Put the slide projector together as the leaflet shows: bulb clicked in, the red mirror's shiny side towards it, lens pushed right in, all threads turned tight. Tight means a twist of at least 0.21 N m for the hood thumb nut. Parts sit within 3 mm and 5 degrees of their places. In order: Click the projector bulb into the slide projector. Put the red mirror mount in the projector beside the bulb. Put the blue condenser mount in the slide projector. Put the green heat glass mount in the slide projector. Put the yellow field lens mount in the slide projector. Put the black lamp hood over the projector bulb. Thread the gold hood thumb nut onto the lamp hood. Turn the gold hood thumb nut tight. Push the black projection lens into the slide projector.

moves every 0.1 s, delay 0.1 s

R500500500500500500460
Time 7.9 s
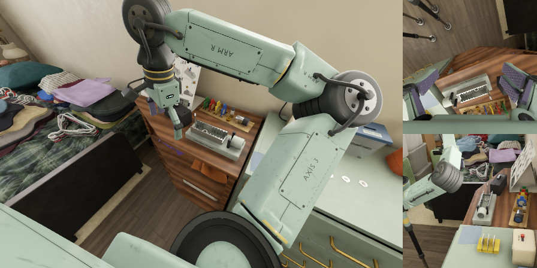C546 R470568326493600501440495580120e558536305

R506502507500506501460
R516506517499515503460
R526510528499525505460
R531512535499531507460
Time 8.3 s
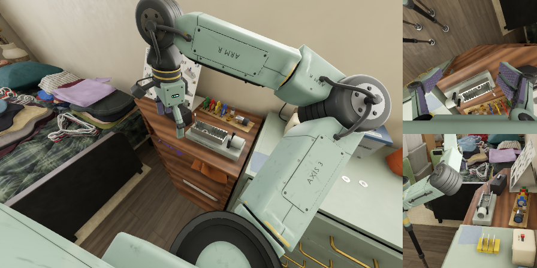C546 R474570331490600501451494587106e560537304

R534513538499534508460
R535513538499534507460
R536513539499535507460
R535513539500534507460
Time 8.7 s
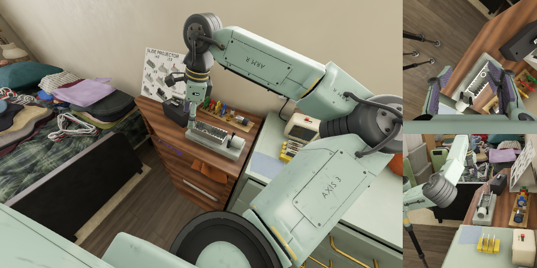C546 R488575347482598506499494600070e570542295

R535513539500534507500
R536513539499534507500
R534512538501533506500
R533512537504532505500
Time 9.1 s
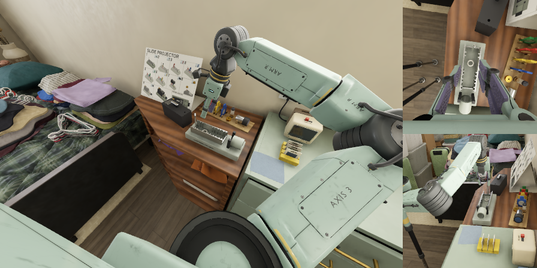C546 R504581365477596517552498586035e576545288

R532511535506531503500
R532511535507531503500
R532511536507531503500
R532511536507531503500e503510502
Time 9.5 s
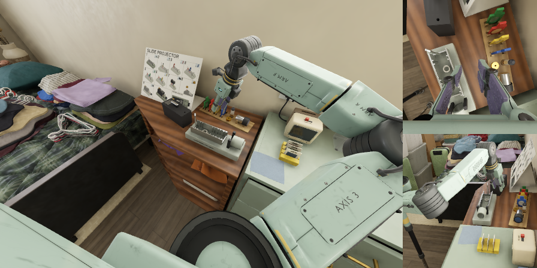C546 R516586378482593531581496559035e577545285

R531511535506531503500e502512506
R531512535506531503500
R531511535506530503500
R531511535507530503500
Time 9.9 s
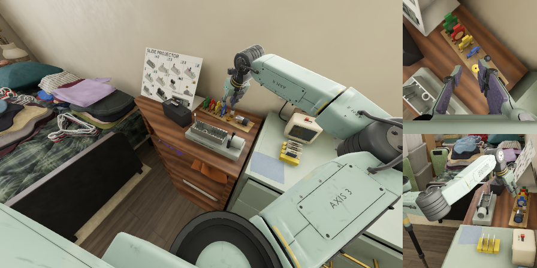C546 R529591392494590544598497519035e578548287

R526513528506525502500
R515515518504516501500
R507512509502508500500
R501507504501503500500
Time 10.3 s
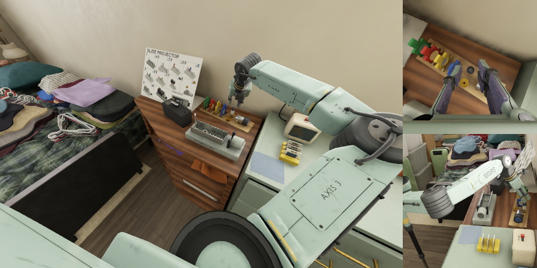C546 R539597402506587549599500488035e576548291

hold
R499501500
hold
hold
R500500500
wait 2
R500508500
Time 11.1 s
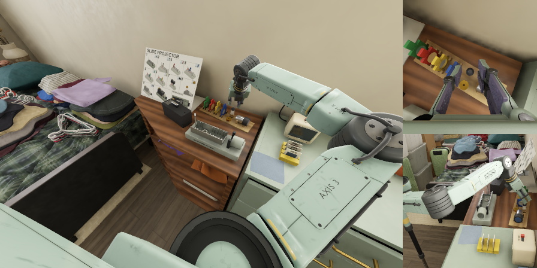C546 R539598403506587550599500487035e576549292

R500515500
R500520500
R501519500
R500518499
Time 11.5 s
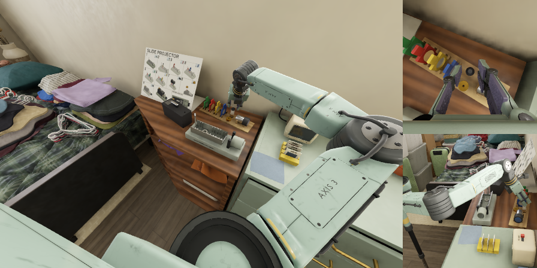C546 R539603403506587549599500487035e576551292

R500516499
R500509500
R500503500
hold
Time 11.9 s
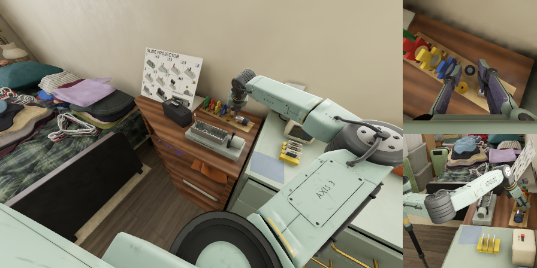C546 R539609402506587549599500487035e577554292

R500500500500500500466
hold
hold
hold
hold
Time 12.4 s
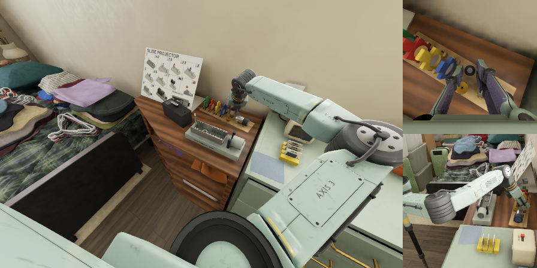C546 R539609402506587550599500487024e577554292

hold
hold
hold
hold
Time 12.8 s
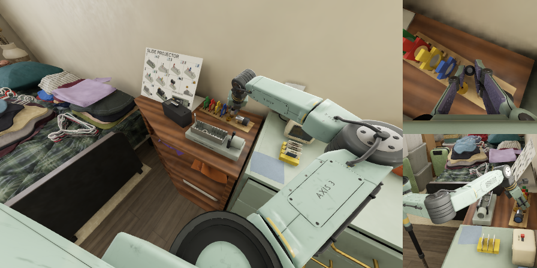C546 R539609402506587550599500487020e577554292

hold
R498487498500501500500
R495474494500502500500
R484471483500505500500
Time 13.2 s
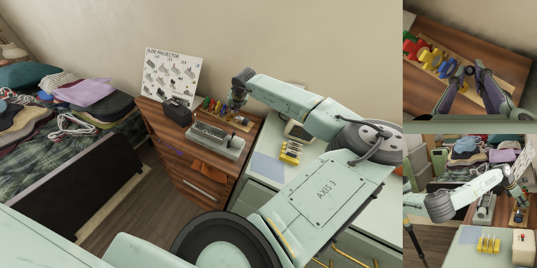C546 R539606402507587550599500486020e577553292

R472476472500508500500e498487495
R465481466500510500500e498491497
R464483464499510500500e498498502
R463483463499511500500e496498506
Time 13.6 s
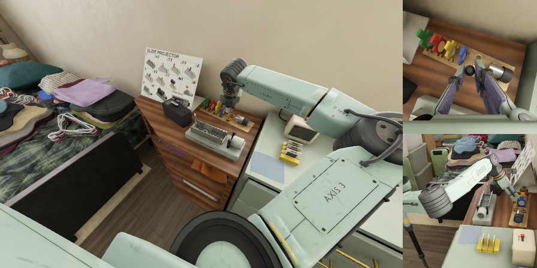C546 R527596390512586549597500475021e576547289

R464483464499511500500e494501511
R463483463499511500500e491499514
R463484463499511501500e487491514
R463486463499511500500
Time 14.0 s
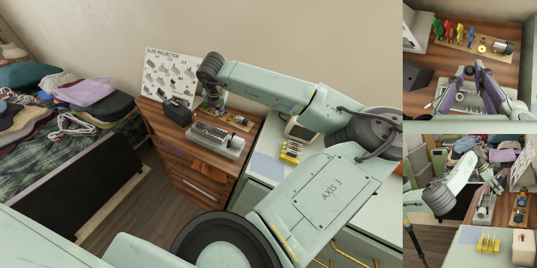C546 R512589375519586546592501461020e574546293

R465491465499510500500
R474507475499507500500
R485522486499505501500
R494527494
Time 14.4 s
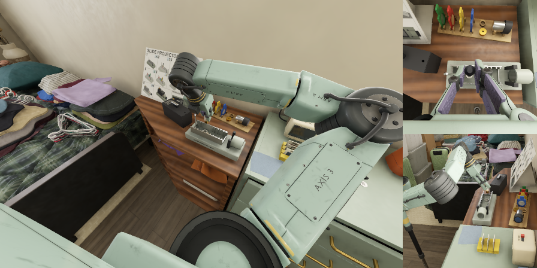C546 R500588363525587543586500450020e567540298

R498523498
R500514500
R500507500
R500502500
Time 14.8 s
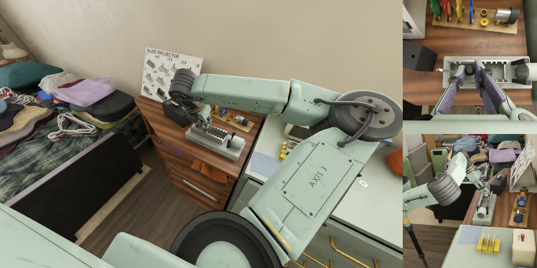C546 R499596362525587543586501448020e567543300

hold
hold
R500500500
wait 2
R500502500
R500504499
R500507499
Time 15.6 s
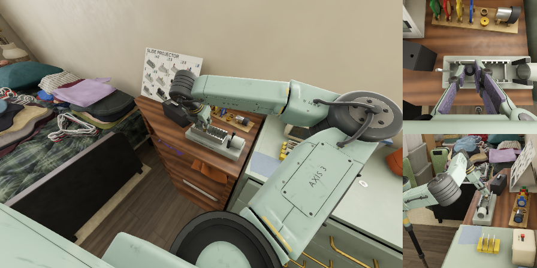C546 R499597362525587543586501448020e567543300

R500508500
R500509500
R500510500
R500511500
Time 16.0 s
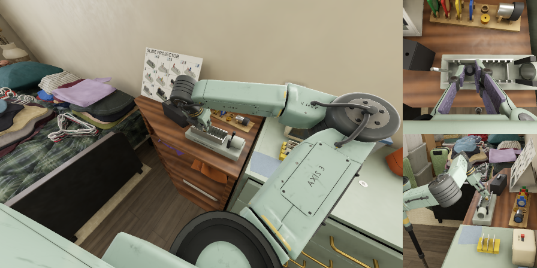C546 R499600362525587543586501449020e567544300

R499511500
R500512500
R500510500
R500504500
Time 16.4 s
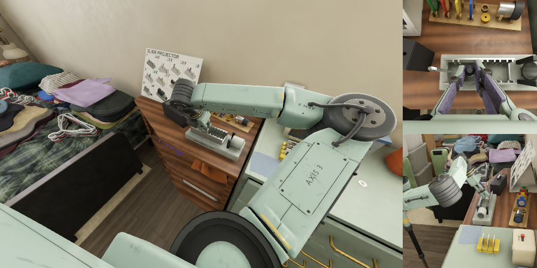C546 R499602362526586544586501448020e567545301

R500498500
R500497499
hold
R500497499500500500500
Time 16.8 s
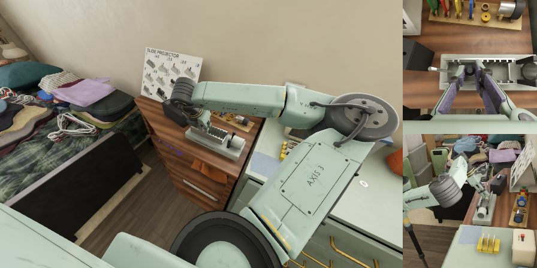C546 R499601362525587543586501449020e567544300

hold
R500497499500500500510
R500497499500500500508
hold
hold
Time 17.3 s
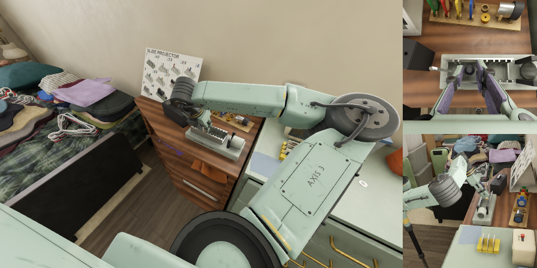C546 R499601362525587543586501449028e567544301

hold
hold
R500487500
R500475503500500500492
R502472515500501500500
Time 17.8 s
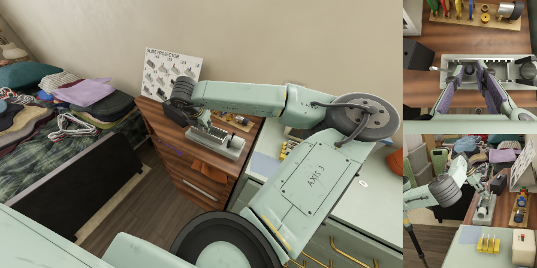C546 R499599362525587543586501449028e567544300

R505478529500502500500
R508489541500503499500
R509496549501503499500
R509501551501503499500e486509520
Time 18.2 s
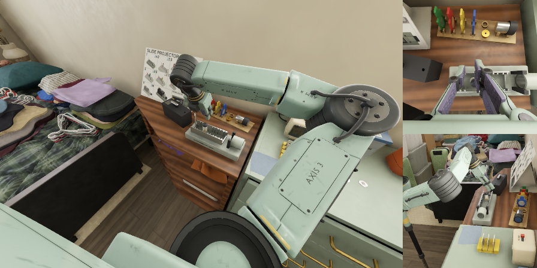C546 R501590372526587542584500446020e564541302

R509502552501503500500
R509503552501503500500
R509502552502503499500
R509502551502503499500
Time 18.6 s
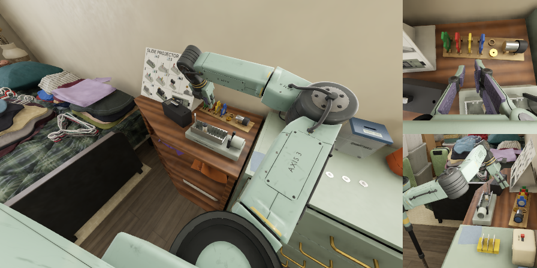C546 R505590394528587541582500442020e557544311

R508503547501503499500
R506508534
R503512521
R501510509502500500500
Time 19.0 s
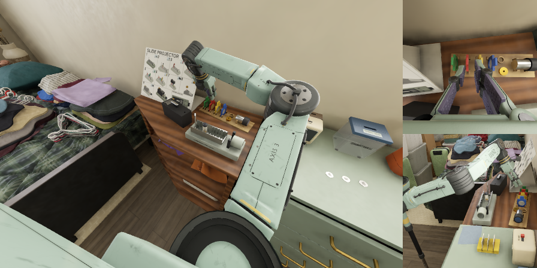C546 R508593413531586539579499439020e547548320

R500505503
R500502501
hold
hold
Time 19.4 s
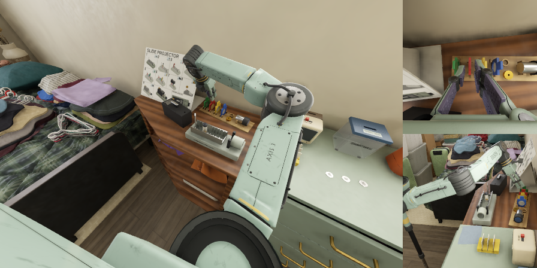C546 R508595415531586541579500439020e547549320

hold
hold
R500508500
R500515500
R500520500
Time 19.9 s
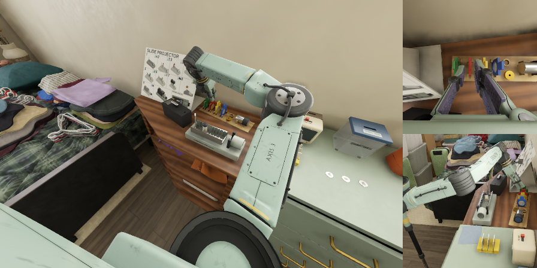C546 R508597415531586541579500439020e547549320

R500519500
R500518500500501500500
R500515500
R500510500
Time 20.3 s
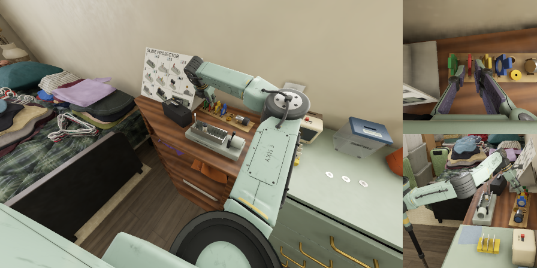C546 R508604415531586541579500438020e548553321

hold
hold
R500499500500500500480
hold
hold
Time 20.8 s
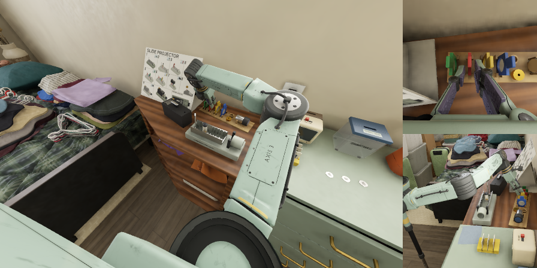C546 R508606415531586540579500438019e548554321

hold
hold
hold
hold
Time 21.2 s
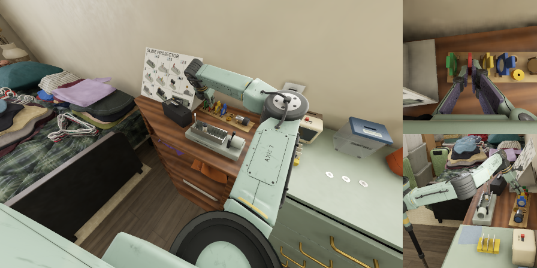C546 R508606415531586540579500438007e548554321

hold
hold
hold
R500487499
R499473497
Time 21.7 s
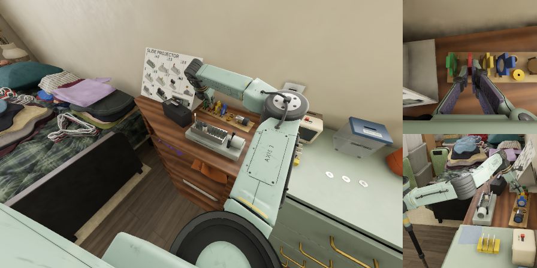C546 R508606415531586540579500438006e548554321

R495464485500499500500
R490466472500498500500
R486469462500497500500
R485472457499497500500
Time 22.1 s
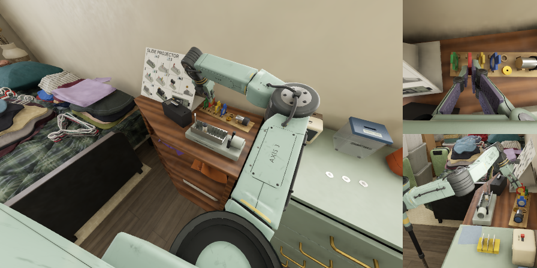C546 R506593409531586541580501440006e550547318

R484473454499497500500
R484473452499498500500
R484473453499498500500
R483473453499497500500
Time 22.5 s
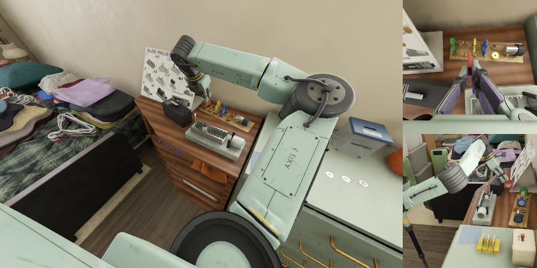C546 R500582390529585543582501443006e554539310

R484476454498497500500e504487487
R484481454499497500500e504490489
R486498460499498500500
R489516469499499500500
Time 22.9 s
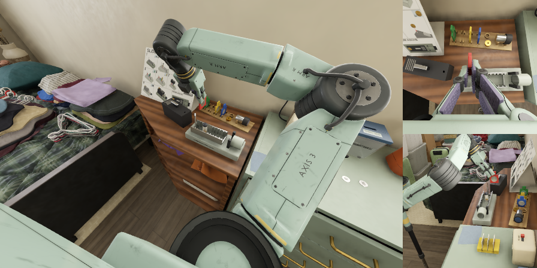C546 R493572371527586544585501447006e557533304

R493529482499499500500
R497532493
R500530498
R500523500
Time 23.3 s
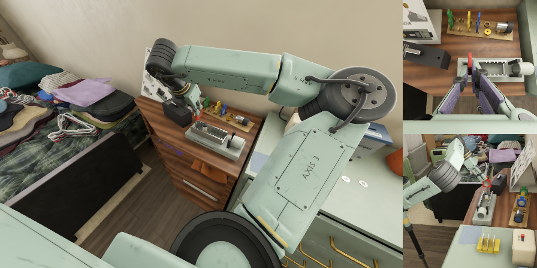C546 R490581363527586544585500448006e558535304

R500514500
R500507500
hold
hold
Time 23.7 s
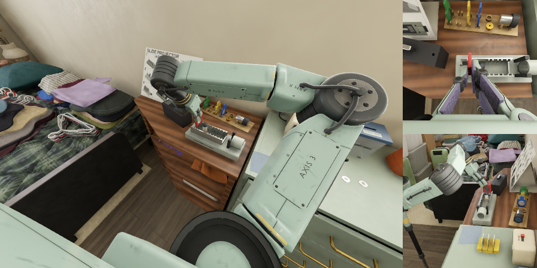C546 R490588363527586544585500448006e559537305

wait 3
R499502500
R499504500
R500507499
R500509499
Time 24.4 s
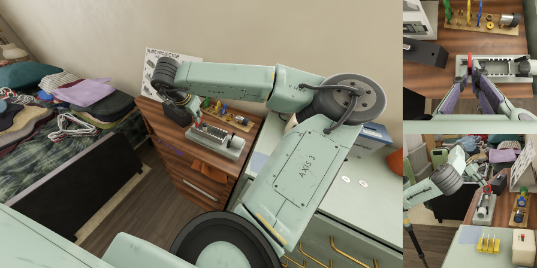C546 R490589363527586544585500448006e559537305

R500513500
R500515500
R500516500
R500515500
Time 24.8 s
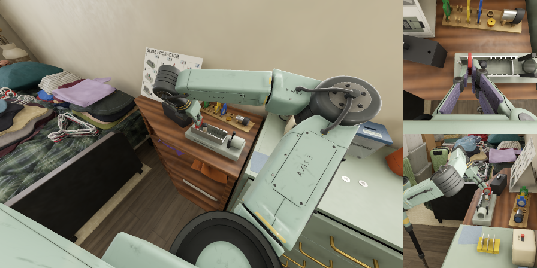C546 R490594363527586544585500448006e559539306

R500511500
R500506500
hold
hold
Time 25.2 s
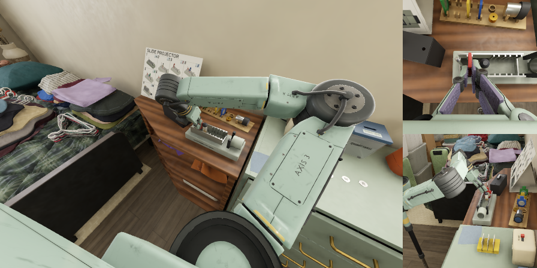C546 R490599363527586544585500448006e560541307

R500500500500500500510
R500500500500500500507
hold
hold
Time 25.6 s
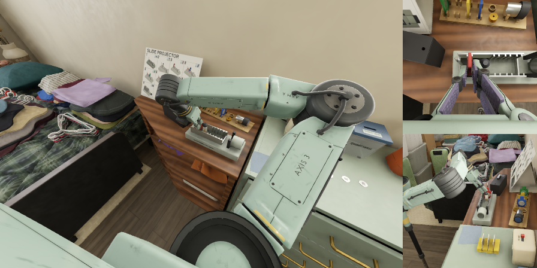C546 R490599363526586544585500448013e560541307

hold
hold
R500488500
R501475501
R504465504
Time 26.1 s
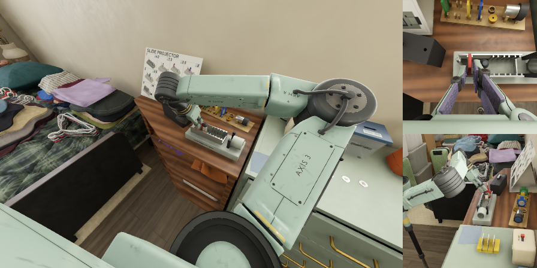C546 R490596363526586544586500448013e559540306

R508464509499501500507
R517472520499502500500
R525485530500502500500e505504497
R531498536500503500500e507510500
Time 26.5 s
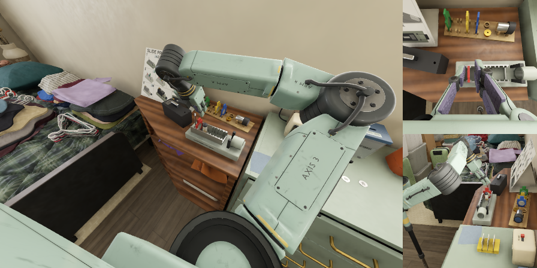C546 R495583368527586543585500447021e560536303

R533505538500503500500
R532508538500503500500
R532509538501503500500
R532509538501503500500
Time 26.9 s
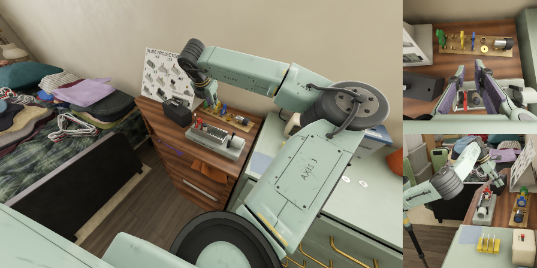C546 R508585384528587541582500443021e562540304

R532509538501502500500
R531509537501502500500
R529510534500503500500
R520512524
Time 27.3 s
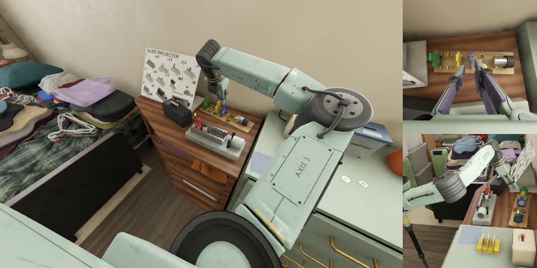C546 R522588399530587540580500440021e562545306

R510514513
R504511506
R502506503
hold
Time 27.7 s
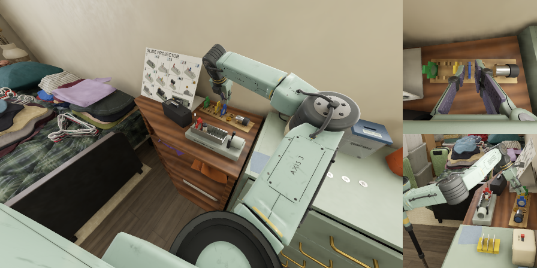C546 R526593405530587539579500439020e561548309

hold
hold
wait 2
R500508500
R500515500
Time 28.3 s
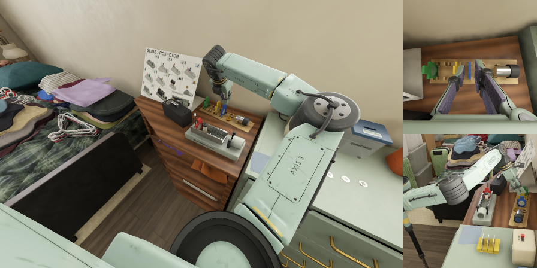C546 R526593405530587539579500439020e562548309

R500520500
R500520500
R500518500
R500515500
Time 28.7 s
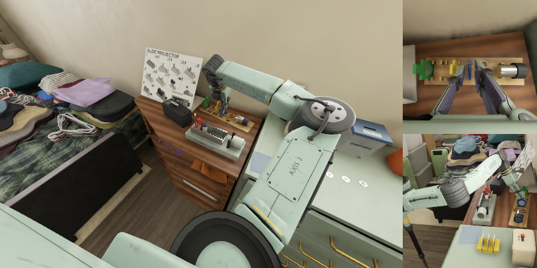C546 R526601405530587539579500439020e563551309

R500510500
hold
hold
R500499500500500500480
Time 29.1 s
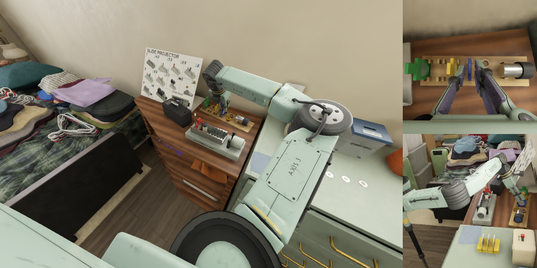C546 R526605405530587539579500439020e563553309

hold
hold
hold
hold
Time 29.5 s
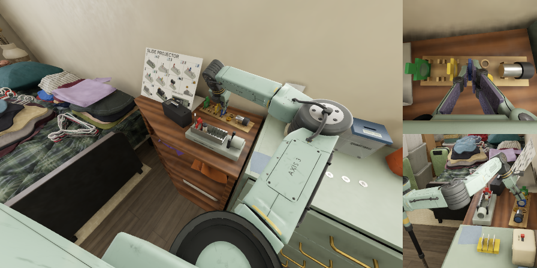C546 R526604405530587539579500439007e563553309

hold
hold
hold
hold
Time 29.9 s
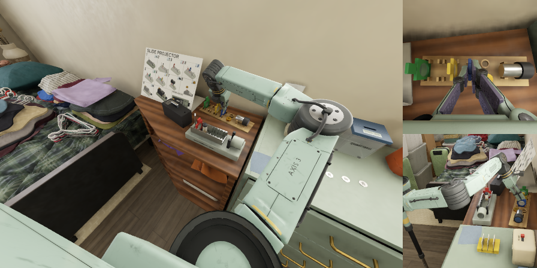C546 R526604405530587539579500439006e563553309

hold
R500487499
R498475497
R494470485
R488474472500498500500
